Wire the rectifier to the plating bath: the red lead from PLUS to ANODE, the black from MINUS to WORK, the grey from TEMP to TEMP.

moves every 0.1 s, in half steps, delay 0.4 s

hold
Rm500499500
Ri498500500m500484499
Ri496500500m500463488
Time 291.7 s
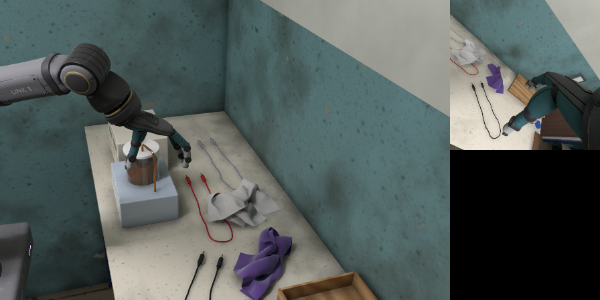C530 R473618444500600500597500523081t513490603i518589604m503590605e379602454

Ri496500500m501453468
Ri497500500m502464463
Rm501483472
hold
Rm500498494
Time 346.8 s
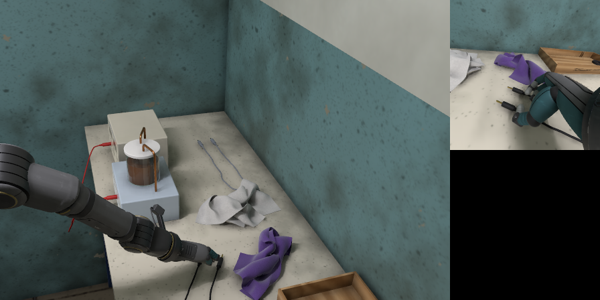C530 R493703474512581557598500478015t514520590i514558592m506537563e415611418

R502528530t501505499i501495498m500500498
R502532536t501500500i500499500m499500500
R502536530t500502499i500497499m500500499
R502534521t500499501i500501501m500500501
R502530510t500501500i500498500
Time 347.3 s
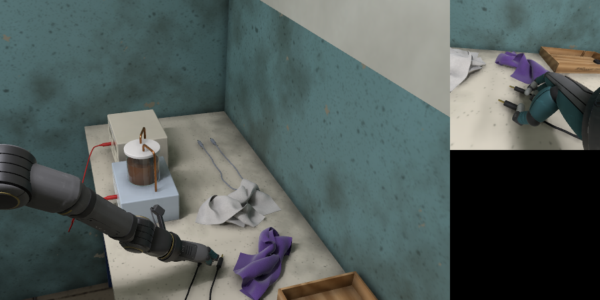C530 R493704476512581557598501478012t514522590i514556591m506537562e415612419

R502524504t500500501i500501501
R501514502
R500508500
hold
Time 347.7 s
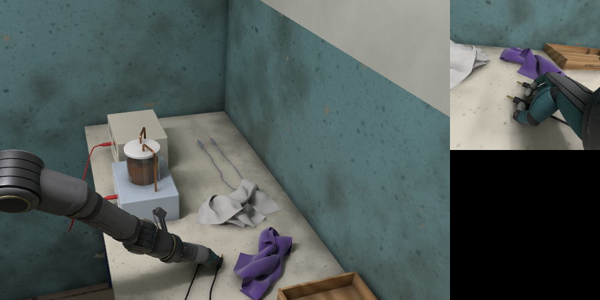C530 R493710480512581557598501478009t514524590i515554591m505536562e417617423

Rt500502500i500498500
Rt500505500i500495500
hold
Rt499499500i500495500
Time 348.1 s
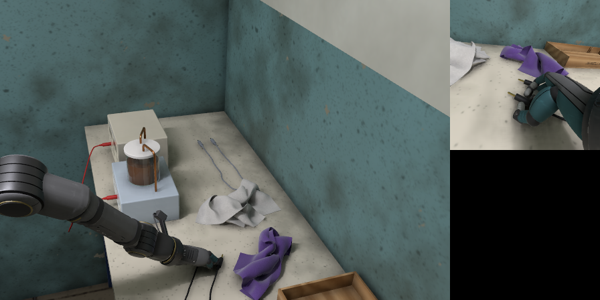C530 R493712481513581557598500478009t515524590i515555591m505536562e418620424

Ri500496501
Rt499499500i500499500
Rt500504498i501498498m500500499
Rt500508496i501495496m500500497
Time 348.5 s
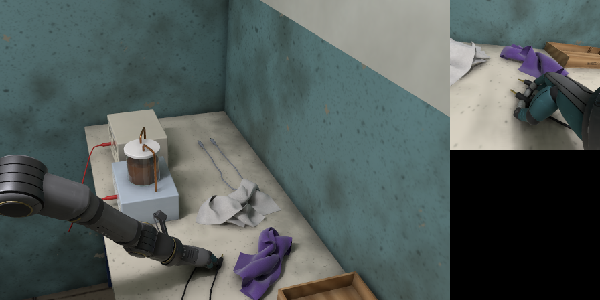C530 R493712481513581557598500478004t516527591i515551591m505537562e418620424

Rt500509496i501494496
Rt500509497i501493497m500500497
Rm500500497
hold
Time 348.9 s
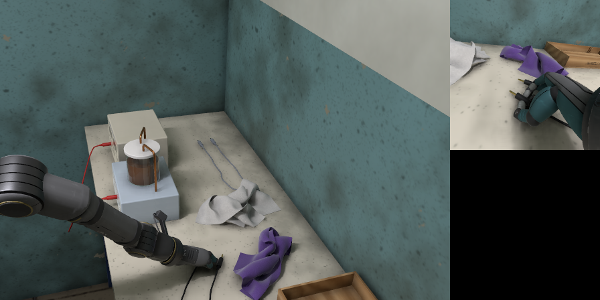C530 R493712481513581557598500478004t515527590i516549591m505537562e418620424

Ri501493497m500500497
Rt501508497
hold
R500494500m500500498
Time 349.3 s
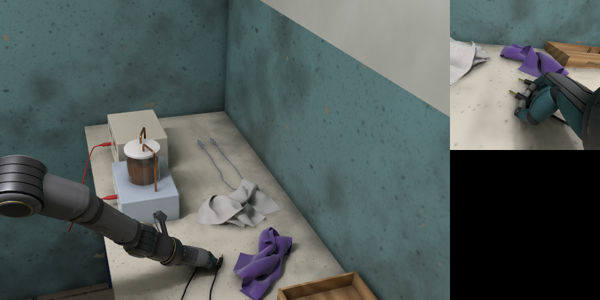C530 R493712481513581557598500478002t515528589i516548590m506537558e418620424

R500480500
R492462501500502500500
R479446502500508500500t501505498i501495498m500501498
R453440507500516500500t500502499i500497499
R420440512498528501500m500501499
R391450516496538502500t501503499i501496498
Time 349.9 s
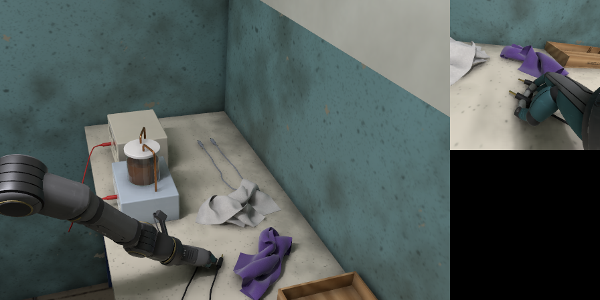C530 R493711481512581557598500478001t515529590i515548591m506537554e417619424

R373464517496544502500t501505498i501495497
R362480517496546502500t501506498i501494497
R357492517496546502500t501507497i501493496
R356498518495546504500t501508497
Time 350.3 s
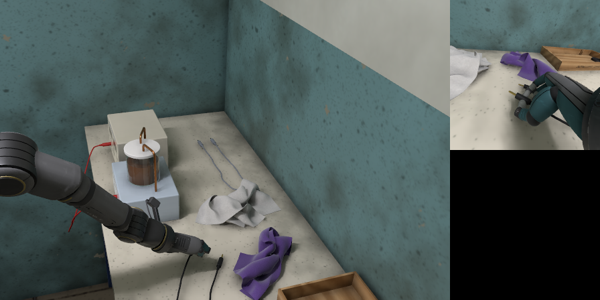C530 R487703482516581556596500471003t515528590i515548591m506538552e414608427

R356500518495546504500i502492496e468482553
R357500522495546504500t501509497i502491496e473494555
R358500528495548504500e479506559
R366500544495550504500
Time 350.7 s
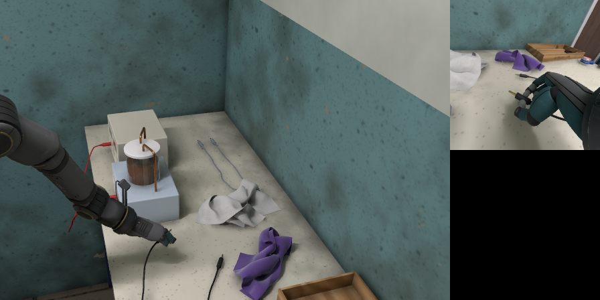C530 R467698485529582550586500449002t515528590i515548591m506538552e405596436

R375500564495550504500
R392502587495550504500
R411504607498548505500
R431514610498544505500
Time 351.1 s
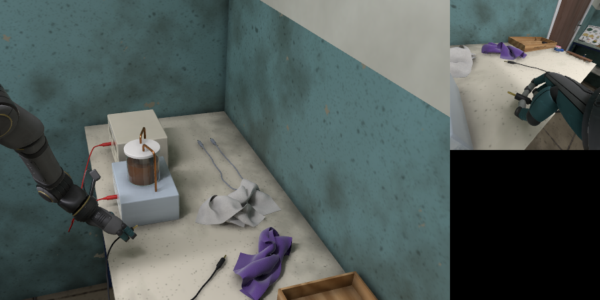C530 R445698488539583540571501429002t515529590i517548592m506538552e401594444

R450528597498538505500
R471536571499528503500
R492536543
R504528520
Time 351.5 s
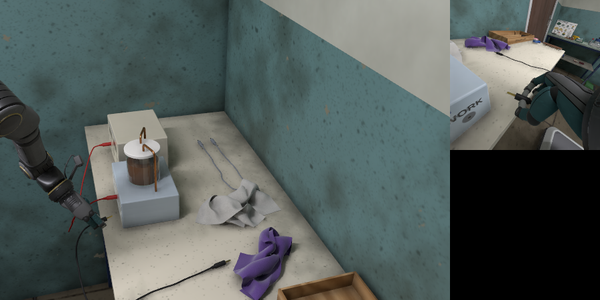C530 R429698497546584528552500414001t515529590i517548592m506538552e398601458

Rt503505498i500493496
Rt502503499i499496497
hold
hold
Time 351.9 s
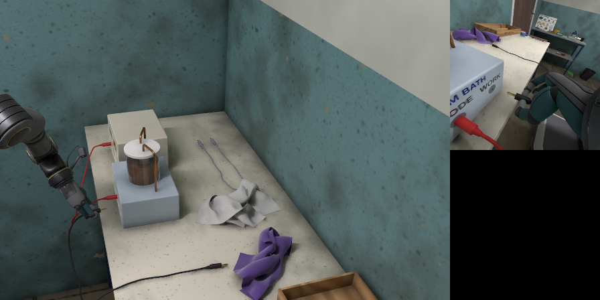C530 R421703513549586517532500405001t515529590i517548592m506538552e395614469

Rm500499501
hold
R504498498501502502500
R512498502500508504500
